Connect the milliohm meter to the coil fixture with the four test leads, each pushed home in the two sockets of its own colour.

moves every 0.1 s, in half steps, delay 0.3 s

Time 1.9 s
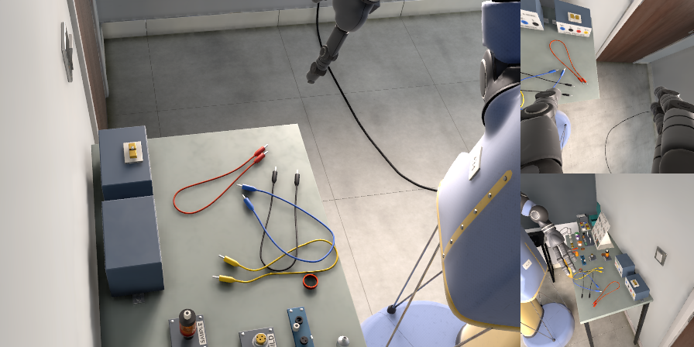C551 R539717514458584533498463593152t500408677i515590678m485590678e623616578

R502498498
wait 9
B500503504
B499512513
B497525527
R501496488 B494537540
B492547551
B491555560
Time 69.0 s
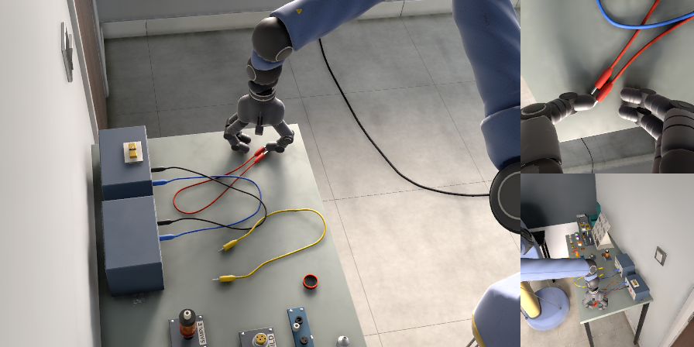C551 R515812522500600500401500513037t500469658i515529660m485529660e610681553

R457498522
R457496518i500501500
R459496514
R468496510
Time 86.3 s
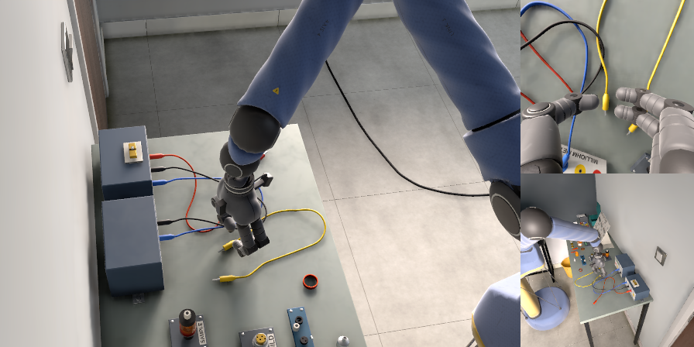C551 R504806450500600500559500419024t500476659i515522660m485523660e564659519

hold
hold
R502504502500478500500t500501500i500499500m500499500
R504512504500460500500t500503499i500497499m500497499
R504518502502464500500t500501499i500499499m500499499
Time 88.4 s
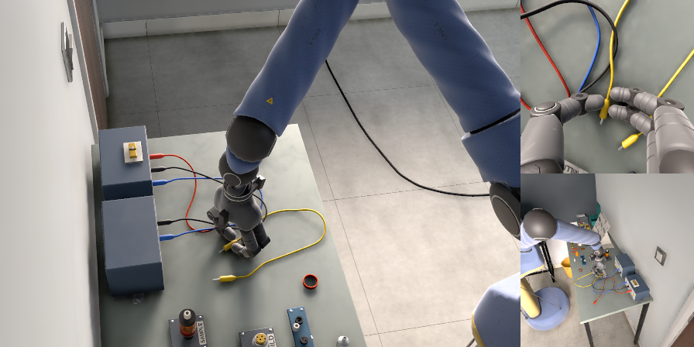C551 R504812450501600501576500435005t500485659i515512661m485512660e561661517

Ri500494499
Rt500501499i500499499m500499500
Rt500504498i500498498m500498499
Rt500505498m500497499
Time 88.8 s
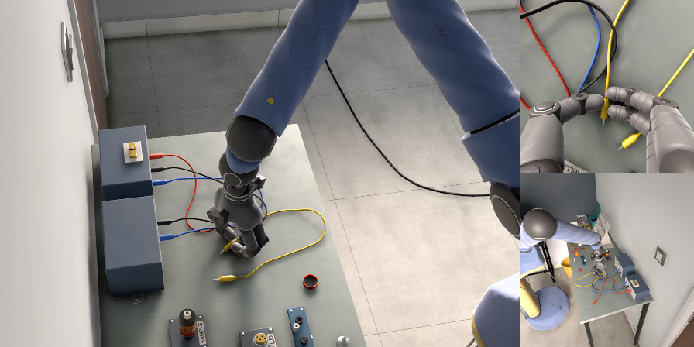C551 R504812450501600501576500435004t500484659i515507661m485512660e561661517

hold
hold
Ri500498499m500497499
hold
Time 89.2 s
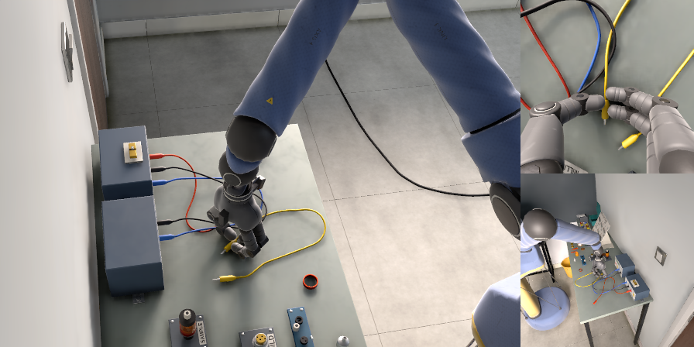C551 R504812450501600501576500435001t500486658i515507660m485512660e561661517

Rt500504498i500497498m500496498
hold
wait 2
Rt500504498
hold
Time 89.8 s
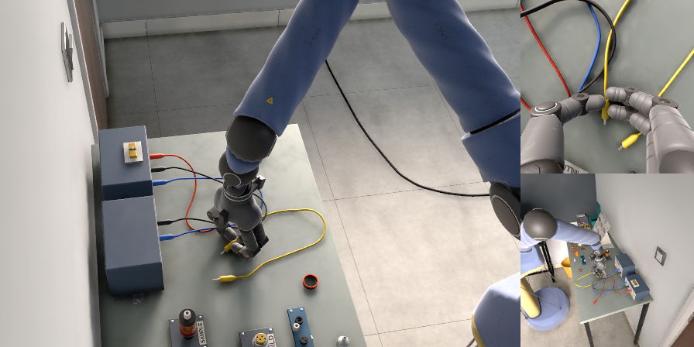C551 R504812450501600501576500435001t500486658i515507660m485512660e561661517

Ri500496498m500495498
hold
Rt500505497
hold
R502490498
R502478498
R500456502500502500500i500496498m500495498
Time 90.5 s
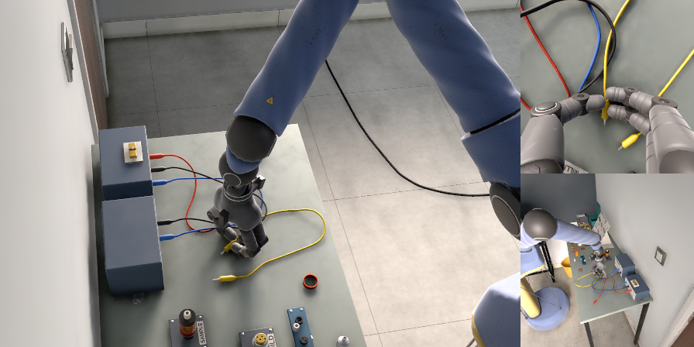C551 R504812450501600501576500435001t500486658i515506660m485512660e561661517

R499432510500508500500t500506497
R489420527500514502500e551470513
R476424547500516502500m500494498e553476519
R465442568500520502500t500507496i500495497m500493497e547488526
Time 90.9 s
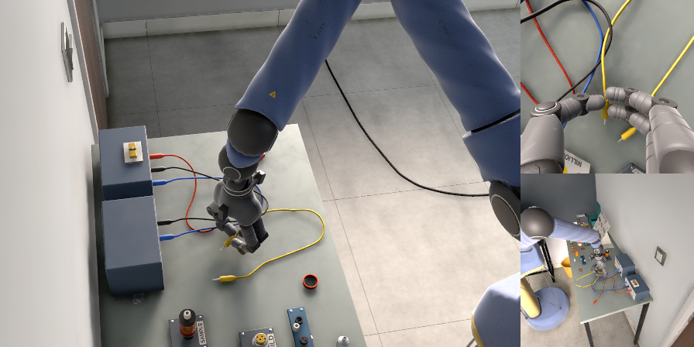C551 R504804451501600501574500433000t500486658i515506660m485512660e566658519

R456464582500522504500e536502528
R455480588500524504500e525512527
R455488590502526502500i500495497e513516521
R455492590502528502500e505516516
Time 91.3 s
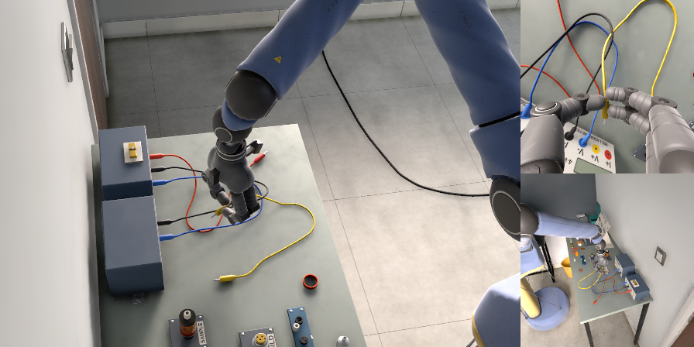C551 R497792465498600500564501423000t500486659i515506660m485511660e576654523

R453496589502528502500e499516512
R452498587498526500500
R454500586492524498500
R456504582486522495500
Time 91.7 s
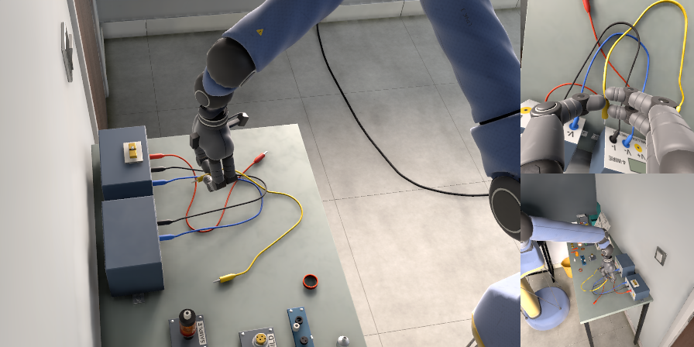C551 R486791484497600500548501412000t500486659i515506660m485511660e579657527

R462504574480520493500
R463508568476518491500
R465514566476514491500
R465528558478512491500
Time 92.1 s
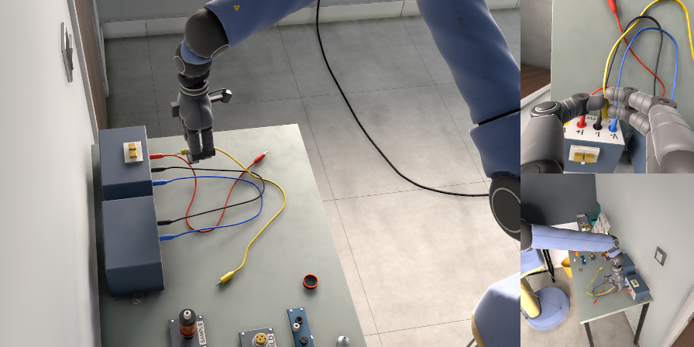C551 R477792501501599489532489406000t500486659i515506660m485511660e579665532

R464538544484512495500
R465538526492510496500
R472528507
R482512497
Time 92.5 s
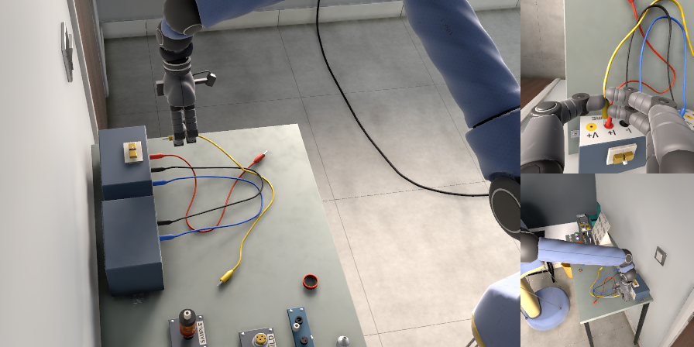C551 R469798513505596472522472407000t500486659i515506660m485511660e573676535

R494504494
R498498498
hold
hold
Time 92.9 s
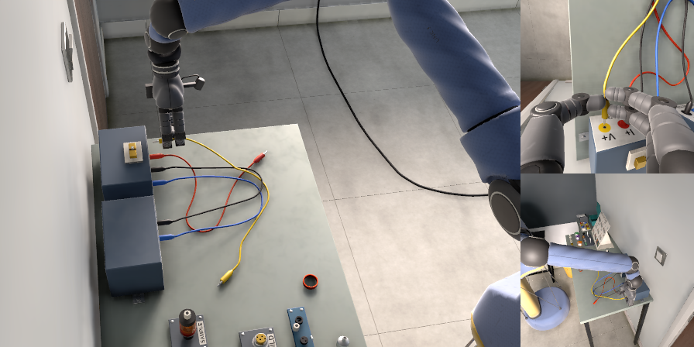C551 R464802514506595471520470407000t500486659i515506660m485511660e568680534

hold
hold
R502500496500500502500
R498504492500500504500
R496504494500498504500
